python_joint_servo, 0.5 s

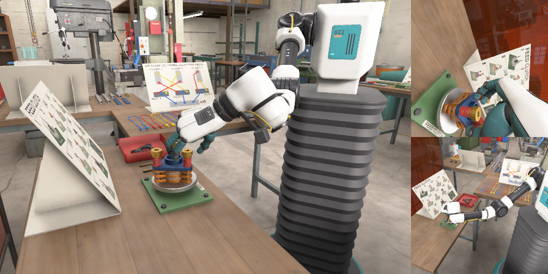R joints 50 -5 48 -54 -89 27, 595 -327 127, -39 -47 -79, 76 -64 0, 50, tips 17 14 124, 27 78 125, 7 78 125, -10 41 59, -22 41 53. Torso joints 396. Base. Camera 1135 -45 373, -87 -38 -33, -40 92 1
arm.servo_j([0.867, -0.082, 0.845, -0.940, -1.548, 0.477])
arm.gripper.move(0.050)
arm.move_thumb(0.017, 0.014, 0.124)
arm.move_index(0.027, 0.078, 0.125)
arm.move_middle(0.007, 0.078, 0.125)
arm.move_ring(-0.010, 0.041, 0.059)
arm.move_little(-0.022, 0.041, 0.053)
torso.move(0.396)
base.move(0.000, 0.000, 0.000)

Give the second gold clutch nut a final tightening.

arm.servo_j([0.862, -0.081, 0.851, -0.937, -1.550, 0.473])
arm.gripper.move(0.076)
arm.move_thumb(0.015, 0.002, 0.124)
arm.move_index(0.024, 0.092, 0.125)
arm.move_middle(0.006, 0.092, 0.126)
arm.move_ring(-0.010, 0.041, 0.064)
arm.move_little(-0.022, 0.040, 0.058)
base.move(0.000, 0.000, -0.001)
